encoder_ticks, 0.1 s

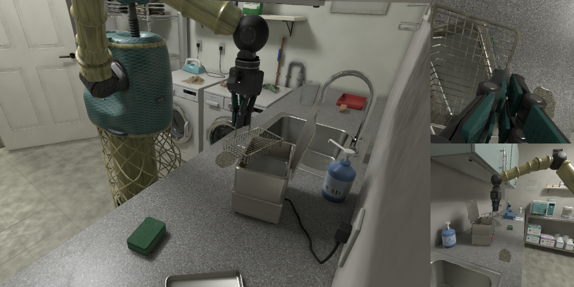R joints 147 14 23 89 -26 -67 -55, 789 -160 282, -1 -1 -100, -98 18 1, 5. Torso joints 632. Camera 1138 -700 572, -55 67 -50, 76 65 3
3722,2205,2313,3061,1752,1286,1421,5,632

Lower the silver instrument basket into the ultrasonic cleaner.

3684,2218,2356,3022,1717,1267,1286,0,632
